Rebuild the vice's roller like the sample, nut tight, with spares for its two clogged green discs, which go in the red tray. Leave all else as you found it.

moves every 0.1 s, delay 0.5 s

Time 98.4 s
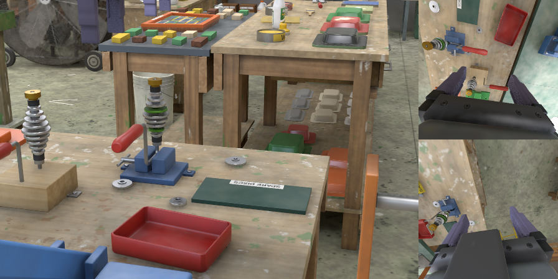C519 R470551635500600500526500597094e559507629 L456544514500600500475500403094e506447468

hold
B500499502
B501496507
B503493513
B505489520
B507485527
B508481534
B509478539
B510476545
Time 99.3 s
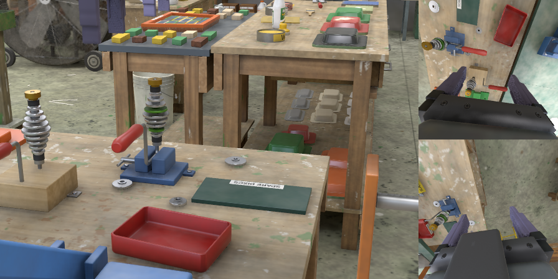C519 R469551634500600500524500597094e559507629 L457544513500600500476500403094e507447468

B512473551
B514469556
B515467561
B516465565
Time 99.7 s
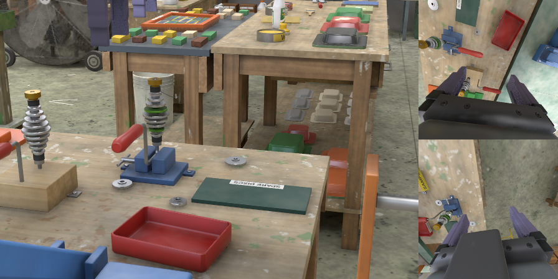C519 R462551629500600500516500599094e553507632 L461544507500600500485500401094e513447467

B517463569
B519460573
B520459576
B520458578
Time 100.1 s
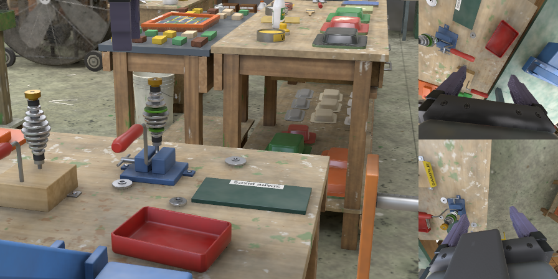C519 R450551618500600500499500600094e540507635 L469544498500600500501500400094e527447466

B520457580
B521456581
B521456583
B521456583
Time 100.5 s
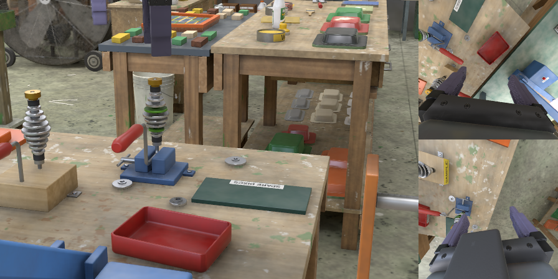C519 R438551601500600500478500597094e522507637 L482544488500600500523500403094e545447469

B521456582
B521456582
B521457581
B520458579
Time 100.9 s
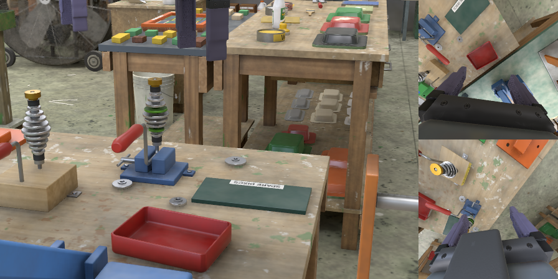C519 R429551579500600500454500589094e502507635 L500544480500600500546500411094e565447477

B519459576
B519460573
B518462570
B516464566
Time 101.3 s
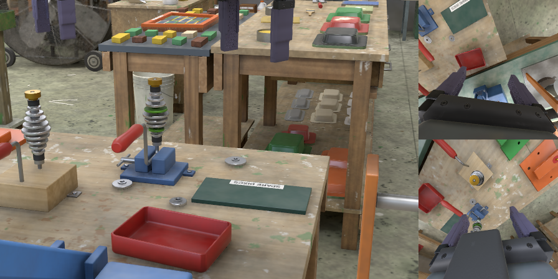C519 R425551554500600500433500575094e482507627 L519544477500600500567500426094e583447491

B515467562
B514469557
B513472552
B511475547
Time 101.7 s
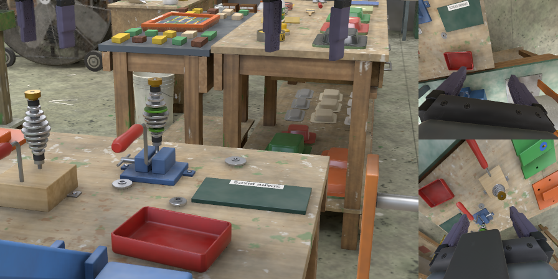C519 R428551532500600500418500557094e466507615 L537544478500600500582500443094e596447507

B510478541
B508481535
B506484528
B505488522
